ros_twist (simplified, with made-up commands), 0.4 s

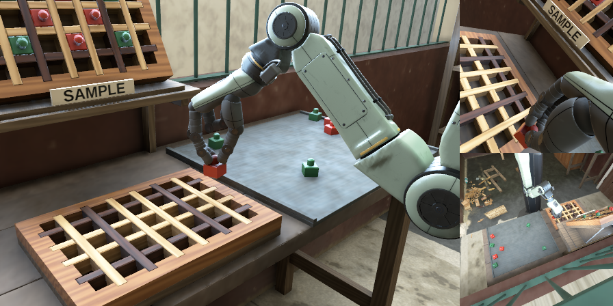R 361 352 110, 0 0 -100, 44 90 0, 6, tips 19 42 148, 31 66 149, 9 69 149, -14 50 70. Base. Camera -332 433 393, 92 -14 -37, -15 -99 3

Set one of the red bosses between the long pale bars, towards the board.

twist: {linear: {x: -0.146, y: 0.137, z: -0.015}, angular: {x: 0.01, y: -0.01, z: -0.48}}
gripper: {position: 0.000}
thumb: {thumb_x: 0.000, thumb_y: 0.000, thumb_z: 0.000}
index: {index_x: 0.000, index_y: 0.000, index_z: 0.000}
middle: {middle_x: 0.000, middle_y: 0.000, middle_z: 0.000}
ring: {ring_x: 0.000, ring_y: 0.001, ring_z: -0.002}
cmd_vel: {linear: {x: 0.000, y: 0.000}, angular: {z: 0.000}}
